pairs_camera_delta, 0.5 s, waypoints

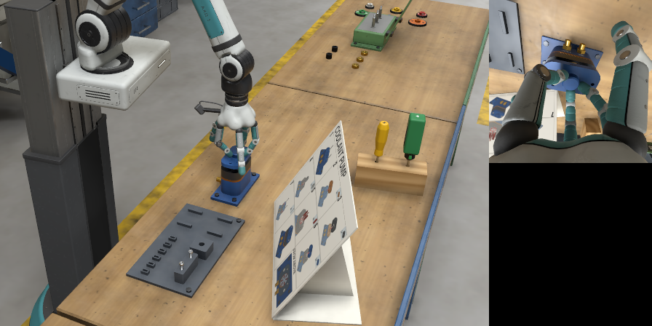R -22 -32 1693, -1 84 54, 89 -23 38, 24, tips 0 -19 146, 90 -29 145, 12 17 146, -12 17 146, -100 -33 140. Base. Camera 1020, 3 -84 -55

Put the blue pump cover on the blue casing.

position x=+0 y=+8 z=+5 rotation rx=-0.3 ry=+0.6 rz=+0.0 grip=-15 thumb thumb_x=+0 thumb_y=+24 thumb_z=-16 index index_x=+0 index_y=+0 index_z=+0 middle middle_x=-14 middle_y=-18 middle_z=-13 ring ring_x=+14 ring_y=-19 ring_z=-13 little little_x=+0 little_y=+0 little_z=+0
